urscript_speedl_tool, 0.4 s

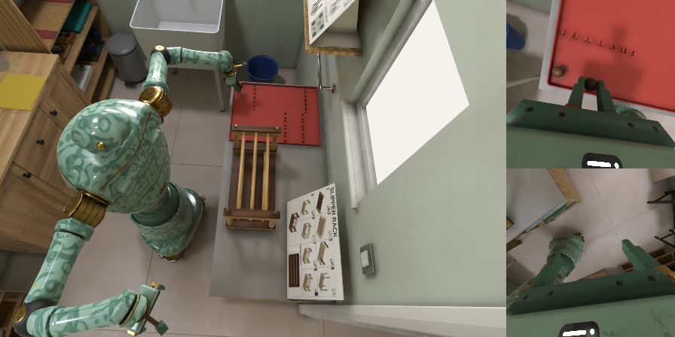R -278 987 -11, 0 100 0, -35 0 -94, 110. L -39 1227 1066, 34 94 -1, -2 0 -100, 22. Base. Camera 1297, 3 90 43, 100 -3 0

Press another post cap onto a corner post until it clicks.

speedl(in_tool([0.000, 0.000, 0.000, 0.00, 0.00, 0.00]), a=5) # right
rq_move(0) # right
speedl(in_tool([0.122, 0.160, -0.097, 0.15, 0.01, -0.37]), a=5) # left
rq_move(255) # left
set_base([0.000, 0.000, 0.000])
